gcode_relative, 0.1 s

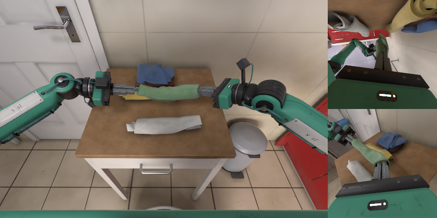R 543 -125 913, 53 75 -40, 80 -60 -6, 2. L 546 115 912, 12 -97 -19, 95 6 29, 3. Base. Head 0 50. Camera 131 0 1306, 64 0 -77, 0 -100 0

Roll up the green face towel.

T1 G91 G1 X0.0 Y0.0 Z0.0 A-1.3 B-1.5 C0.9 S0.0
T2 G91 G1 X0.1 Y0.0 Z-0.3 A0.7 B-3.6 C-1.3 S0.0
